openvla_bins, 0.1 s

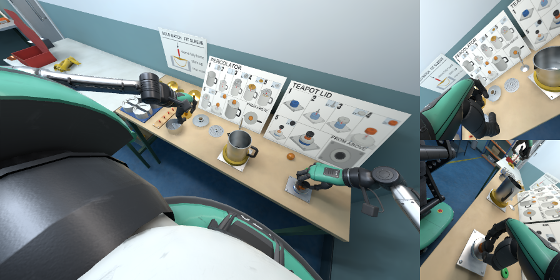R 388 179 564, 1 57 82, -82 -46 33, 23, tips 15 27 124, 24 66 125, 6 66 125, -10 40 63, -21 39 57. L -89 -94 579, 1 56 83, -52 71 -48, 20, tips 16 -22 107, 17 -71 107, 6 -44 74, -10 -40 66, -22 -39 60. Base. Head 31 54. Camera 1433, -1 -57 -82

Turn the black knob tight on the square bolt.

128 129 129 128 151 160 23 128 128 128 128 128 128 128 128 128 128 128 128 128 128 128 128 128 128 128 128 128 55 128 128 128 128 128 128 128 128 128 128 128 128 128 128 128 128 128 128 128 128
